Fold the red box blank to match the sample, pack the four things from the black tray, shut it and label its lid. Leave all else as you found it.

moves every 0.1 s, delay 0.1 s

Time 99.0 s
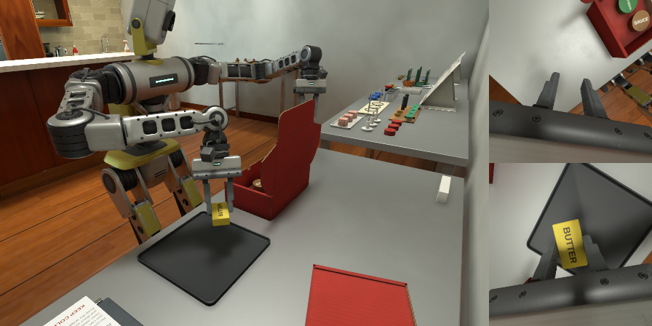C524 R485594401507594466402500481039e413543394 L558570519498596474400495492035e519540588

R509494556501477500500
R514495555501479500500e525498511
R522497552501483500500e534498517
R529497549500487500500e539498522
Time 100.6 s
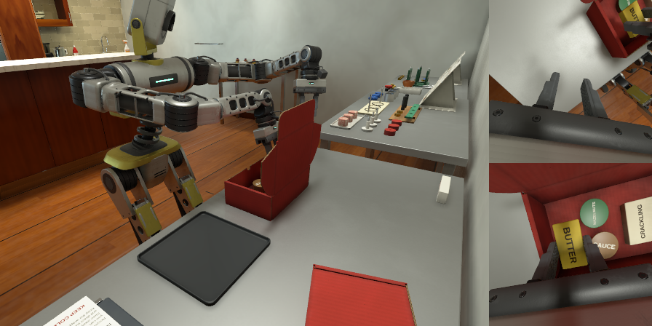C524 R528601478528594480442500419039e458545440 L558570519498597474400496492035e519540588

R500539499e497517504
R500521498
R500509499
R500505500500500500510
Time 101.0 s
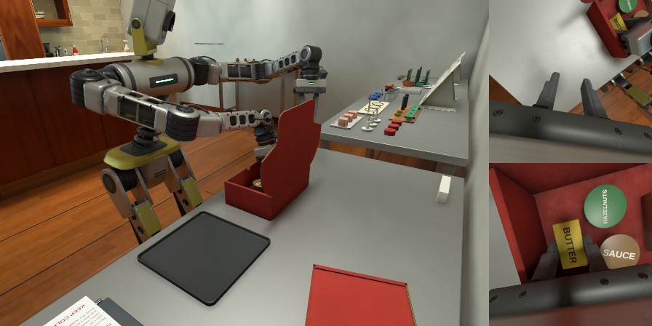C524 R528615478528594480442500419039e458553443 L558570519498597474400495492035e519540588

hold
hold
hold
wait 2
R496474494 L500497493500505500500
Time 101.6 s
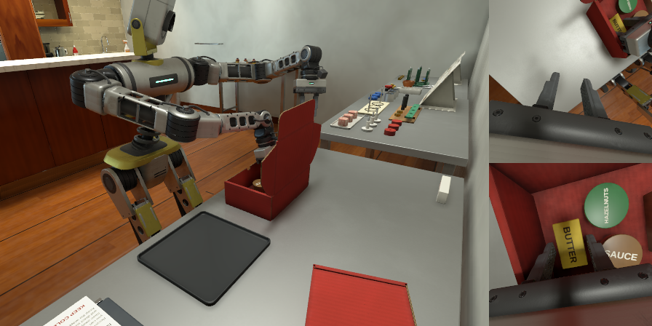C524 R528616478528594480442500419049e458554443 L558570519498596474400495492035e519540588

R492448489 L500495485500511500500
R490437483500497500500e496468471 L500493481500513499500
R488441479500492501497e492467468 L500494482500513499500
R484452470500482502500 L500493482500513499500
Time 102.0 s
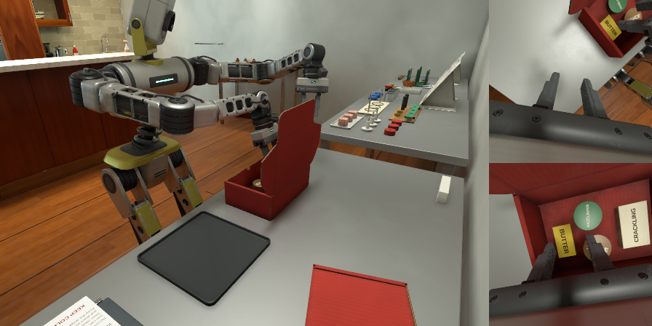C524 R525596473529594481445500417049e457546435 L559568513494597474400496507035e521540583

R479465462500472502500 L499493482500513499500
R477474457500466502500 L499493482500513500500
R477476457500464503497 L499493482500513500500
R477477457500465503500 L500494482500513499500
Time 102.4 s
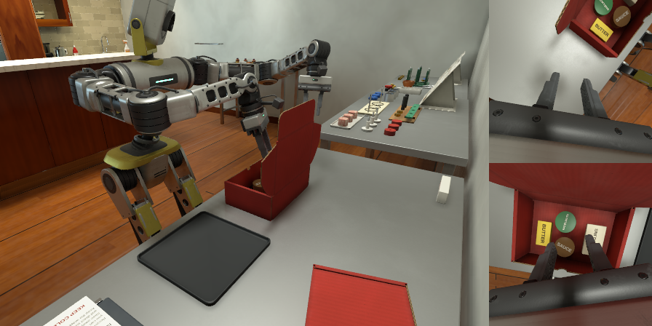C524 R516582457532595494483499402043e446538416 L558565505490597476404496526035e524539574

R477477457500465502497 L500494482500513499500
R476477457500465502500 L500493482500513499500
R476477457500464503497 L500493482499513499500
R476477457499464503500 L500494481499512500500
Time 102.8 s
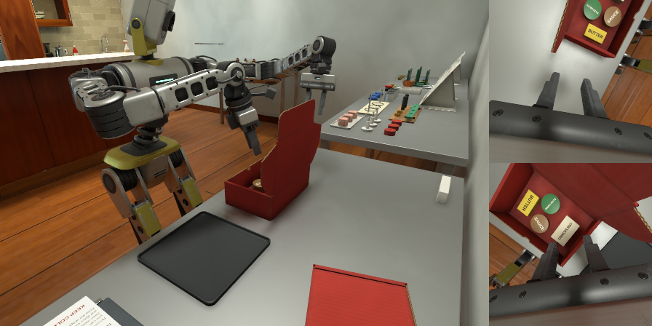C524 R506572439528596509533500406037e430535401 L558562498487597478410498544035e526537565

R478478458499465502500e478490487 L501495479500511500500
R488479459500467502500 L502496477500509499500
R502481462500470502500 L502497477500505499500
R525489475500481501500 L504499479500502500500
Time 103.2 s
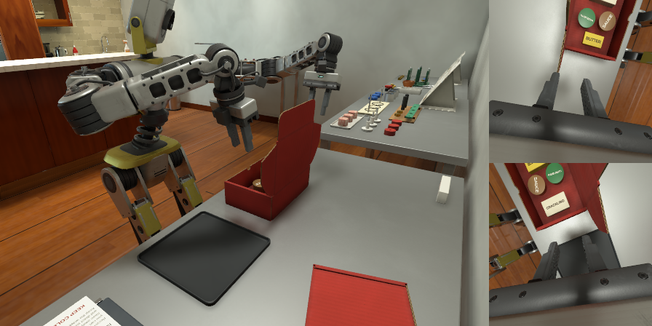C524 R499562421517596521574502433037e421532396 L558560488484597480418498557035e527534554

R545496488499492500497 L504500480
R540501496499498500497 L503501485
R520501499
hold
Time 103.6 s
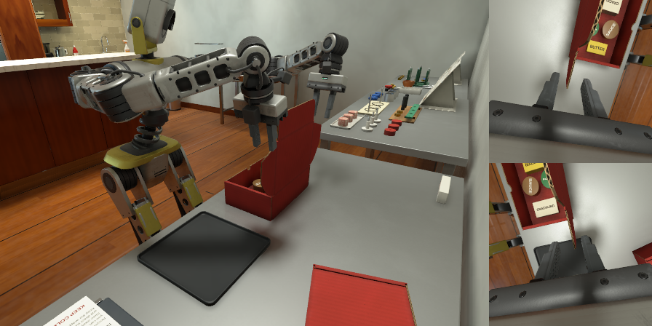C524 R513560415513596523582503442034e435528405 L560561481483597480419498558035e526532545

L499499500
hold
hold
hold
R502511503 L499510498
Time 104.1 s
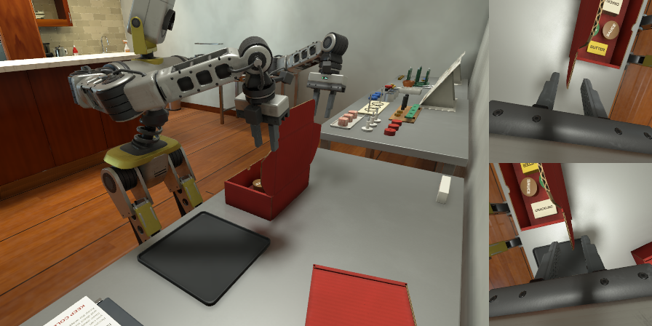C524 R513560415514596523582502442034e436527406 L560560481484597480419498558035e526532545

R504521505 L498521496
R505526506 L497527495
R505524506500500500466 L497524495500500500465
R503515504 L498515497
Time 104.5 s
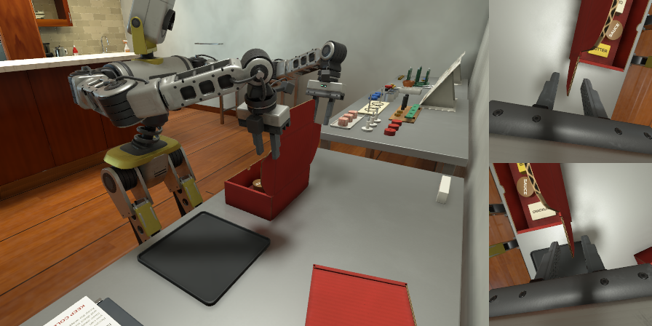C524 R514567417514596522582502442034e437531406 L559567480484597480418498558035e526536546

R501505501
hold
hold
hold
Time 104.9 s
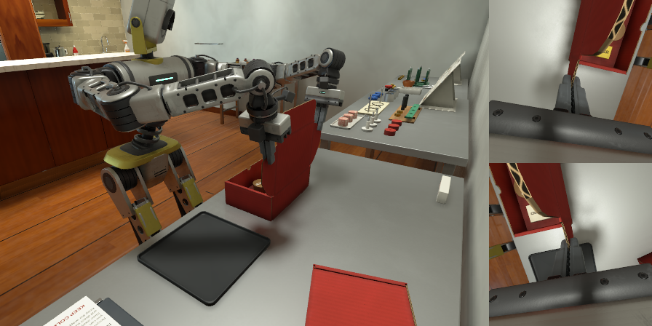C524 R515571418514597522582502442002e437533406 L558571479483597480419498558002e526538546

R500500500499502500500 L500501500500498499500
R498500503499512499500e490499492 L496501501499488499500
R494500507498523498500 L492501503498477498500e502506525
R492500509498528497500 L489502503498472498500e501506528
R493501510499529498500 L489502503498471498500e499507526
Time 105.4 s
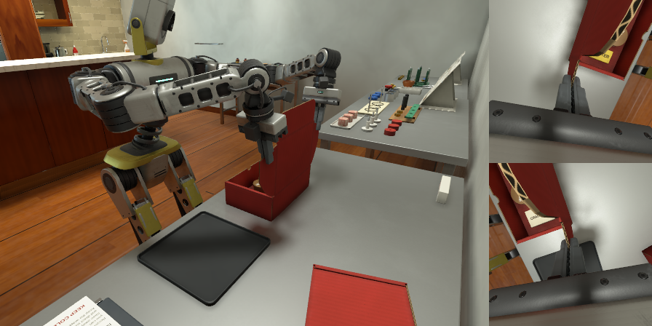C524 R514571419519597518571500429002e433533403 L557571480489597477410500544002e527539551

R494501510500529498500 L489502502498470498500
R495501511500529497500 L488502501497470499500
R496501511500529497500 L488502500497471499500
R497501511500529497500 L488503500497471499500
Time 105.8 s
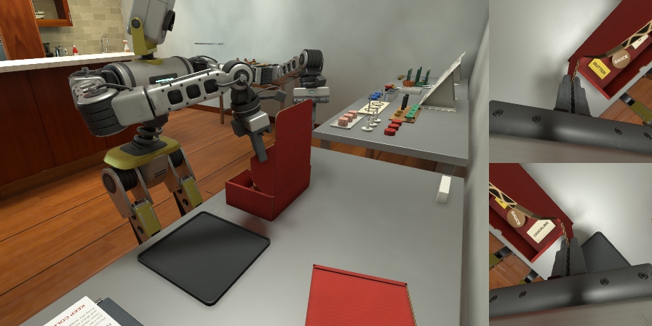C524 R511571423528596507535496406002e427534400 L552571482503596472400504503002e526542561

R497501511500529497500 L489503499497471499500
R497501512501529497500 L489503499496471499500
R499502511501529497500e507496504 L489503497496471500500
R501502511501528496500 L490503496495471500500
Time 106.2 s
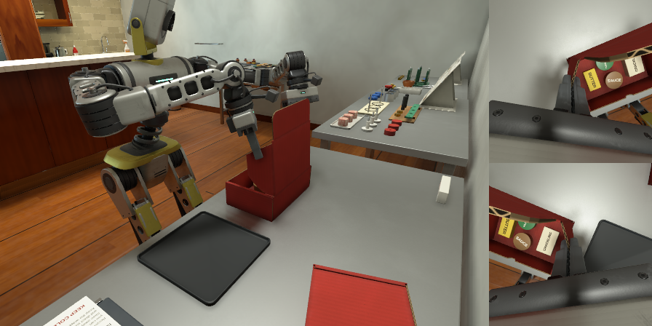C524 R509572427533594493493495400002e427534400 L548572482517594471408505461002e525544564

R501502511502528496500 L491503496495471499500
R501502511501528495500 L490503496494472499500
R499504511499524492500 L489506498492475496500
R495508511496519488500 L488509501490480492500
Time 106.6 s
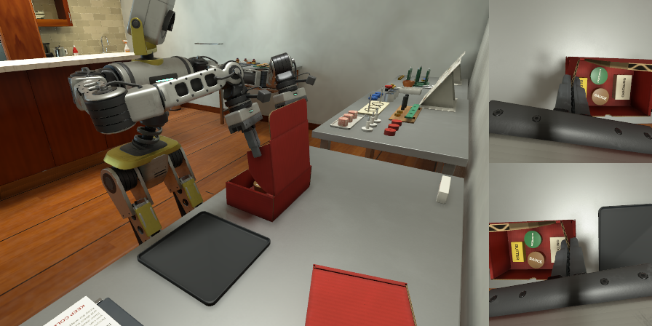C524 R509572432534592480453498412002e432533402 L544572480530592475432502427002e525546562

R491513510491511483500 L488514505486489485500e494512522
R488518510486503479500 L488519508485497480500e491514533
R487522508484499478500 L489523509485501477500
R489524507483498479500 L491525508485502476500
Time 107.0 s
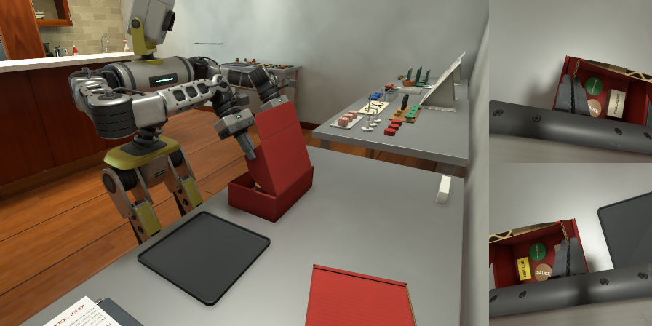C524 R505577436551577462438502421002e431537402 L538577482552578465446498416002e523550571

R492525505483498479500e503520505 L493526507485501477500
R494526504484499479500 L495527506486501478500
R496526503485500479500 L496527504486500478500
R496526503485500479500 L496526503486500479500
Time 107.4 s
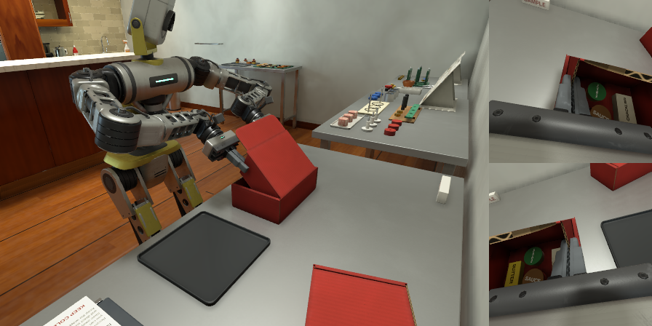C524 R502588438572545448441501419002e432547404 L535587485573545449443499418002e516561582

R497517502490499485500 L497518502490500485500
R498506501 L498507501
R503493498504500505500e500489496 L504493498504500505500
R507481495510500515500e496474488 L508482496511500515500
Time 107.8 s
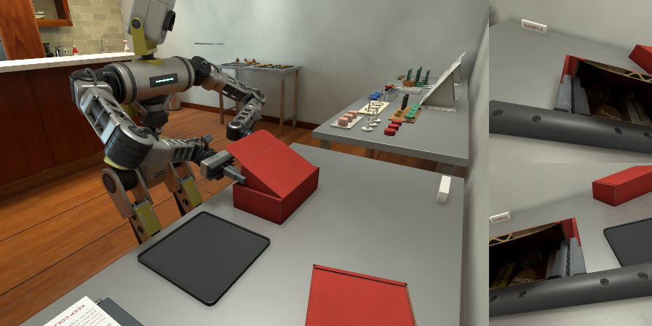C524 R500595439580521443442501419002e433556408 L533595486580521443442499418002e510569585

R509474493514500521500e492467484 L511475494515500520500
R509473493515499522500e491467486 L510474494516500521500
R506478496512499516514 L506480495512500516514
R503489498506500507500 L502490498505499508500
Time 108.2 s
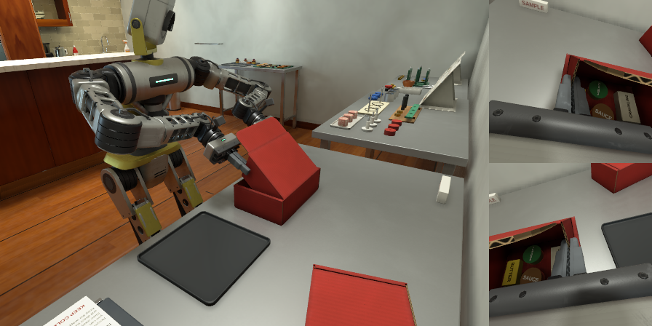C524 R504586437569552450442499419002e431544403 L537586484570552450442500419002e517559581

hold
R500500500
R495492502500498502500 L497492503502502501500
R487478504501495507500 L493478510506505503500
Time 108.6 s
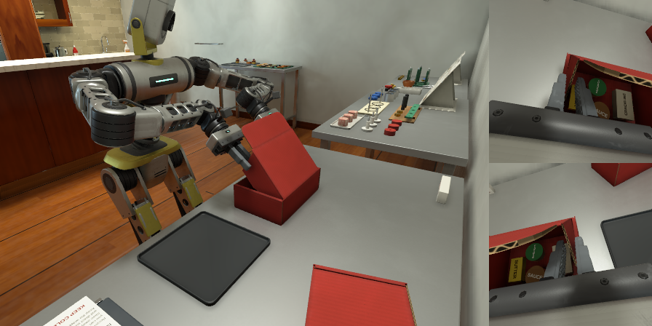C524 R504583436566559453442500419016e430541402 L537583483566559453442500418016e519556579

R482473496500491511508 L498473518510509503508
R483481480496485513500 L512482523514516501500
R485490469494480513506 L524490525515520499506
R485493466493479513500e449481480 L528492525514521498500
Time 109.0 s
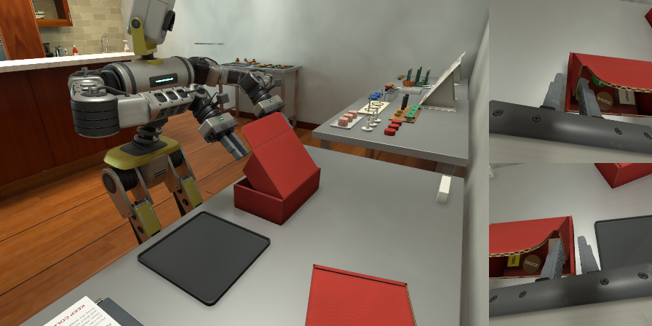C524 R498574434563567461454491412024e422533397 L538575490558567454431509428024e518548586

R488493475502486510500 L521496518511521498506
R493494492519499506500 L510504505508521500500
R497495504531509504500 L502511495505520503506
R498495508535512503500 L499513492504519504500
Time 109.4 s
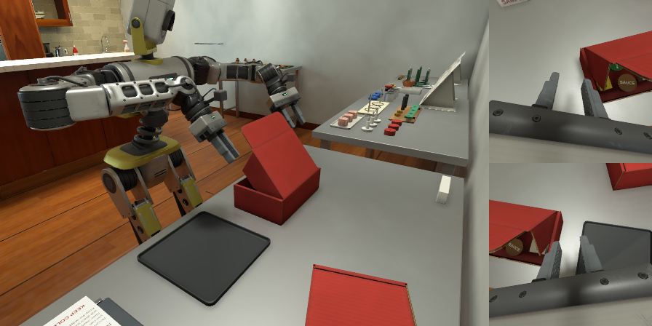C524 R493571424559577477473493404030e405528391 L546573497544574449413520454036e514541596

R498494509536513503504 L498513493504519503507
R498493510536513503500 L498512493504520503500
R498493510536513503500 L498512493504520504506
R498492509536512503500e484508498 L498512493504520504500
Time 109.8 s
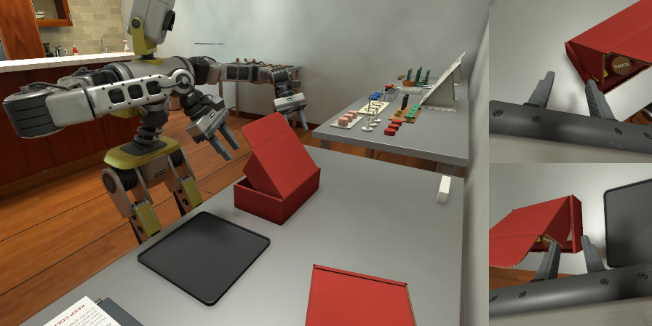C524 R492569428554583510455539419034e399532389 L546579494524579444403517482049e515542594

R499491508535512503500 L498513494504520503506
R499490508535513503500 L498513494503520503500e507502487
R499490509536512503503 L499512494503520503506
R499489508536512503500 L499511495504519503500
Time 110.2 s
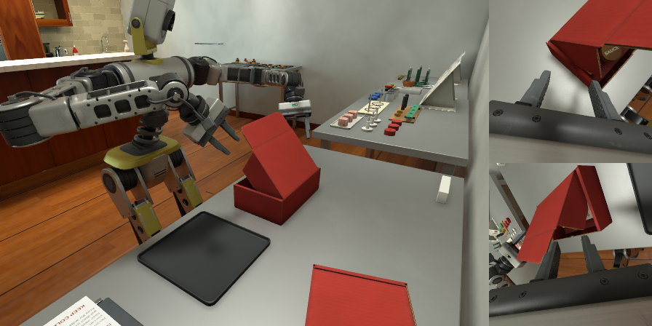C524 R492565432556572541441569459034e392536389 L545584491503583444401512511061e518544589

R500488507535512503500 L499512495504519503506
R500488507535512503500 L499512496504519503500
R500488506535513503503 L499512496504520504507
R500488505536513502500 L499511496504520504500
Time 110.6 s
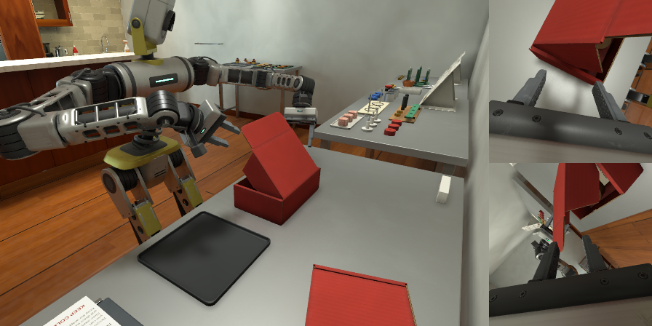C524 R492560435563547562435575509037e386542389 L545589489484586451408505539073e521546580

R500490503528510502500 L499509496503515502500
R500495501514505501500 L499505498501507501500
R500498501 L500501500
hold
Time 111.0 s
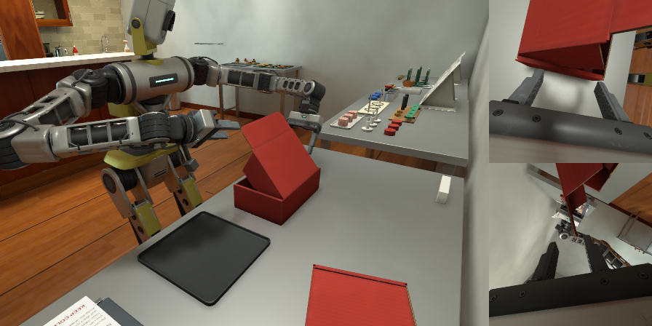C524 R492556436571524566437563546040e381548391 L544593487471586459418500558080e523548572

hold
R507503507499499499497 L500507498
R513507515498500498500 L499514495500501499500
R516509518e517501499 L498518494
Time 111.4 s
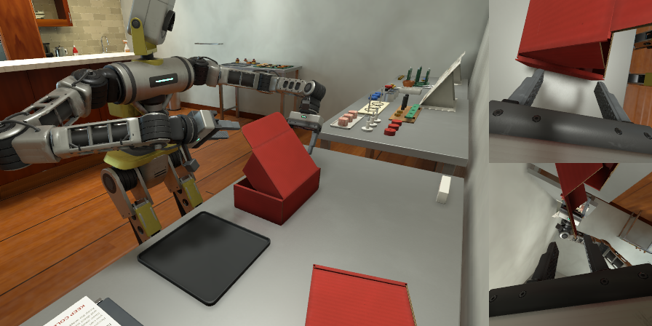C524 R493557437571524566437563545037e382548391 L544593487471586459418500558080e523549572

R515508517499500499500 L498517494
R515507517498500498500 L498517494
R514507516498501498463 L499516494500501500500
R508505510 L499510497
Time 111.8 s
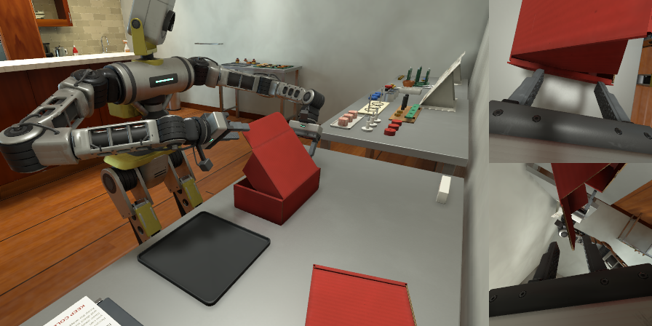C524 R499560444572523565439566544037e390549391 L544601485471587459419500559080e523552569

R503502503500500500500 L500509499501500500500
R502503501
hold
hold
R502503501499499499500
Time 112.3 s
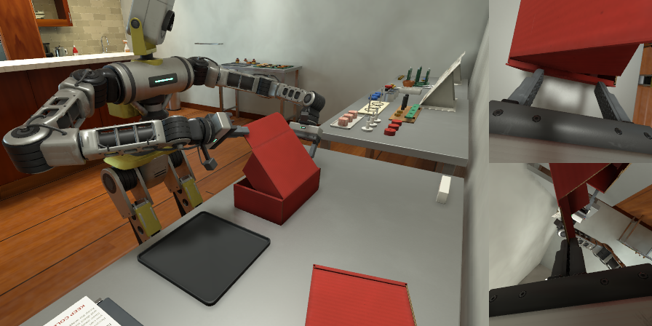C524 R501561447573523565440567544002e392550391 L543601484470586459419500559081e523552568

R500507502492499490500
R498511504485500480500
R497514505481500475500
R498514504480500473500
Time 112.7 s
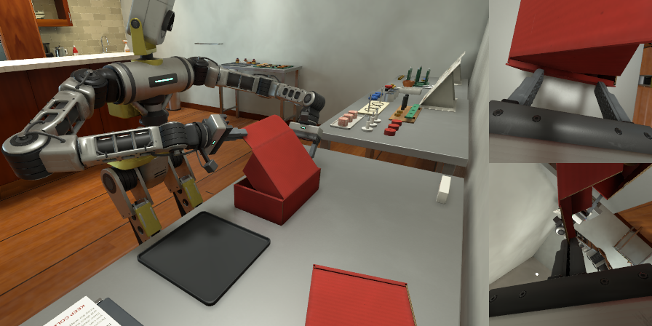C524 R499563448577517562455583533002e390554392 L543601484470586459419500559081e523552568

R500514503480500473500
R502515501480500472500
R503515500479500472500
R503515500480501473500e496543531
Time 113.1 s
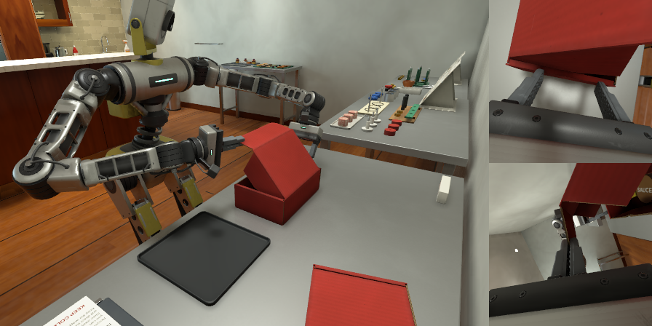C524 R498569449580503560491599507002e384570399 L544601484470586459419500559081e523552568

R505514499480501473500e500540533
R506514498480501473500e505538535
R507514497480501472500e509534536
R507512497481501474500
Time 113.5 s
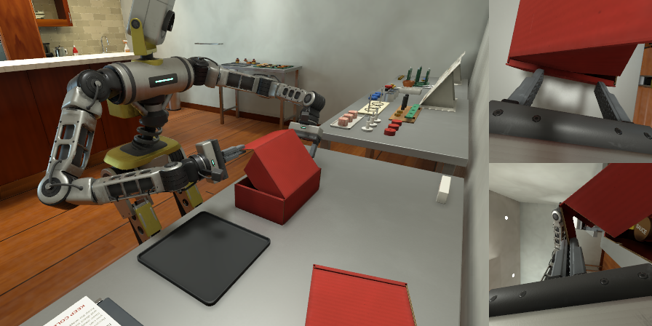C524 R499575448578489561529593479002e384587413 L544601484470586459419500559081e523552568

R505508498488502483500
R503503499495502493528
hold
hold
